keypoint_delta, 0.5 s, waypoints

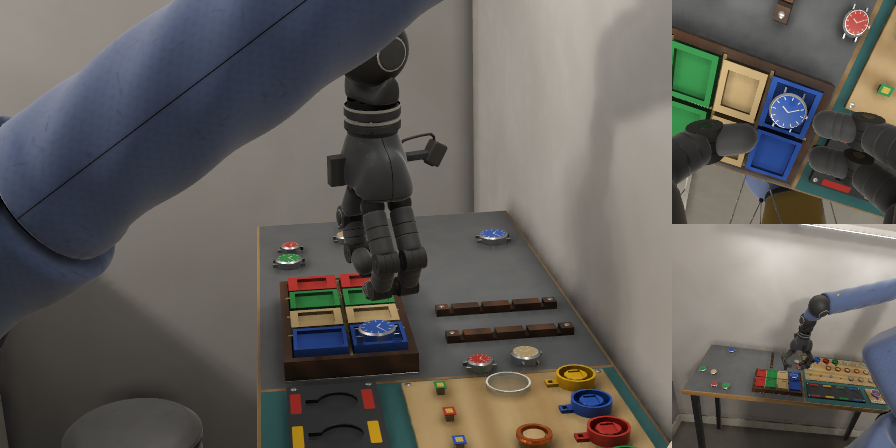R 22 455 1157, -2 100 5, 33 5 -94, 40, tips 0 -32 159, 15 31 160, -15 31 160. Base. Camera 550, -1 32 95, 100 5 0

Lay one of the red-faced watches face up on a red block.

R500500500463494606537507394t500444519i500559518m500559518 B500500500
